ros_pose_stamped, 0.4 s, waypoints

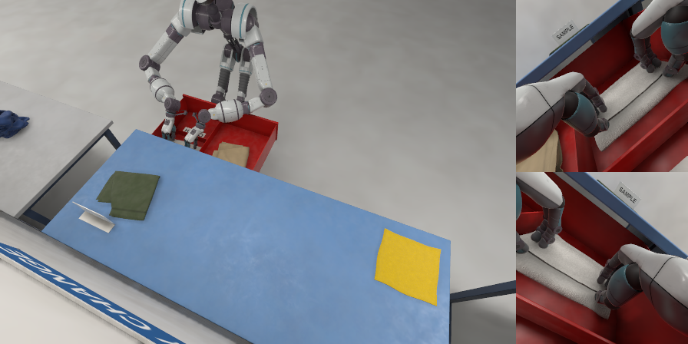R 780 -136 641, 19 -1 -98, 98 -2 19, 17, tips 21 39 153, 30 77 154, 6 77 154. L 792 44 642, 18 -5 -98, -94 27 -18, 16, tips 21 -40 153, 30 -76 154, 6 -77 154. Base. Camera 1646 872 2011, -50 -20 -84, -35 94 -2
right_pose: {position: {x: 0.7795, y: -0.1360, z: 0.6411}, orientation: {x: 0.712, y: 0.696, z: 0.064, w: 0.070}}
right_gripper: {position: 0.0173}
right_thumb: {thumb_x: 0.0213, thumb_y: 0.0392, thumb_z: 0.1530}
right_index: {index_x: 0.0298, index_y: 0.0769, index_z: 0.1544}
right_middle: {middle_x: 0.0058, middle_y: 0.0769, middle_z: 0.1539}
left_pose: {position: {x: 0.7918, y: 0.0441, z: 0.6424}, orientation: {x: -0.599, y: 0.795, z: -0.072, w: 0.057}}
left_gripper: {position: 0.0162}
left_thumb: {thumb_x: 0.0213, thumb_y: -0.0398, thumb_z: 0.1530}
left_index: {index_x: 0.0296, index_y: -0.0761, index_z: 0.1543}
left_middle: {middle_x: 0.0058, middle_y: -0.0768, middle_z: 0.1543}
base: {forward: 0.0000, left: 0.0000, turn_left: 0.000}

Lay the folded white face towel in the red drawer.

right_pose: {position: {x: 0.7860, y: -0.1364, z: 0.6415}, orientation: {x: 0.714, y: 0.697, z: 0.050, w: 0.052}}
right_gripper: {position: 0.0306}
right_thumb: {thumb_x: 0.0212, thumb_y: 0.0310, thumb_z: 0.1530}
right_index: {index_x: 0.0298, index_y: 0.0851, index_z: 0.1544}
right_middle: {middle_x: 0.0058, middle_y: 0.0852, middle_z: 0.1540}
left_pose: {position: {x: 0.7969, y: 0.0415, z: 0.6416}, orientation: {x: -0.600, y: 0.797, z: -0.056, w: 0.041}}
left_gripper: {position: 0.0290}
left_thumb: {thumb_x: 0.0212, thumb_y: -0.0317, thumb_z: 0.1531}
left_index: {index_x: 0.0297, index_y: -0.0844, index_z: 0.1544}
left_middle: {middle_x: 0.0057, middle_y: -0.0844, middle_z: 0.1543}
base: {forward: -0.0001, left: 0.0000, turn_left: 0.000}
